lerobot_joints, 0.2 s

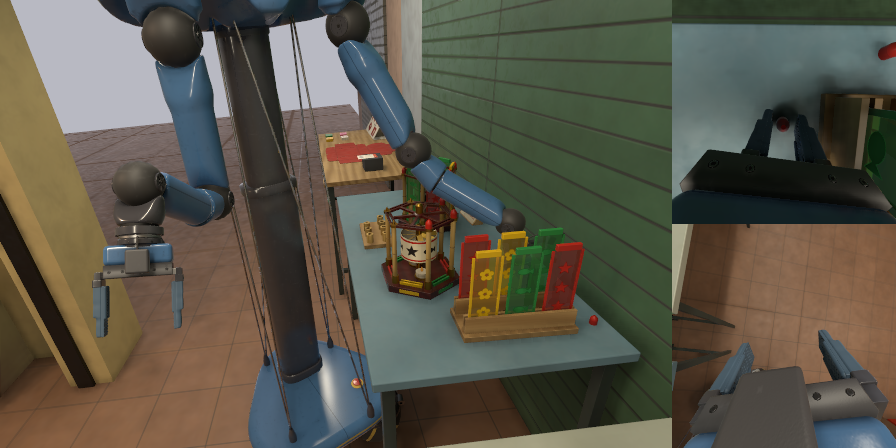R joints 32 -6 129 0 -92 -24, 424 -426 1087, 44 -27 -85, -18 -96 22, 94. L joints 33 22 39 -8 -44 -157, 487 504 779, 20 24 -95, 78 -63 0, 32. Torso joints 835. Base. Camera 995 -374 1447, -80 43 -42, 51 85 -9
{"right_j1.pos": 31.5, "right_j2.pos": -5.7, "right_j3.pos": 128.9, "right_j4.pos": 0.0, "right_j5.pos": -91.8, "right_j6.pos": -24.3, "right_grip.pos": 100, "left_j1.pos": 33.0, "left_j2.pos": 22.1, "left_j3.pos": 39.1, "left_j4.pos": -7.8, "left_j5.pos": -43.8, "left_j6.pos": -157.0, "left_grip.pos": 34, "t1.pos": 835.0, "forward.pos": 0.0, "left.pos": 0.0, "turn_left.pos": 0.0}

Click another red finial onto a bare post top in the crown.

{"right_j1.pos": 31.5, "right_j2.pos": -5.7, "right_j3.pos": 128.9, "right_j4.pos": -0.1, "right_j5.pos": -91.8, "right_j6.pos": -24.3, "right_grip.pos": 100, "left_j1.pos": 33.0, "left_j2.pos": 22.3, "left_j3.pos": 38.6, "left_j4.pos": -7.9, "left_j5.pos": -43.6, "left_j6.pos": -156.9, "left_grip.pos": 34, "t1.pos": 835.0, "forward.pos": 0.0, "left.pos": 0.0, "turn_left.pos": 0.0}
